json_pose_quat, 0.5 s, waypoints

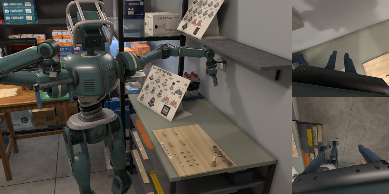R 361 -298 417, 0 0 -100, 0 -100 0, 110. L 218 809 223, 26 17 -95, 60 -80 2, 24. Base. Camera 1316 -550 842, -75 53 -40, 57 82 1
{"right": {"position": [0.361, -0.298, 0.417], "rotation": [0.000, -1.000, 0.000, 0.001], "gripper": 0.110}, "left": {"position": [0.218, 0.809, 0.223], "rotation": [0.041, -0.937, -0.313, -0.151], "gripper": 0.024}, "base": [0.000, 0.000, 0.000]}

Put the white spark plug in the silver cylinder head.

{"right": {"position": [0.360, -0.299, 0.417]}, "left": {"position": [0.216, 0.810, 0.224], "rotation": [0.041, -0.937, -0.313, -0.152]}, "base": [0.052, -0.018, 0.000]}
